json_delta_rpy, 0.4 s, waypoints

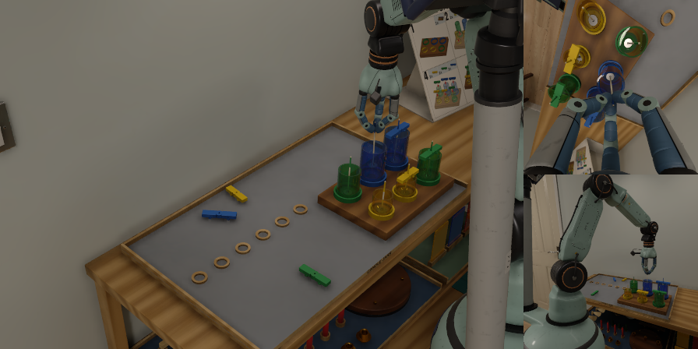R 390 -194 178, -1 0 -100, 100 -2 -1, 0, tips 0 -6 146, 9 5 146, -5 3 146. Base. Camera -315 882 948, 57 -58 -58, -72 -70 -1

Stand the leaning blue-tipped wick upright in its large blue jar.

{"arm": {"position": {"x": -0.6, "y": 0.3, "z": 1.5}, "rotation": {"roll": -0.3, "pitch": -0.5, "yaw": 0.0}, "thumb": {"thumb_x": 0.0, "thumb_y": 2.8, "thumb_z": -1.5}, "index": {"index_x": -4.1, "index_y": -2.8, "index_z": -2.0}, "middle": {"middle_x": 3.1, "middle_y": -0.6, "middle_z": -1.4}}, "base": {"forward": -0.2, "left": 0.2, "turn_left": 0.0}}
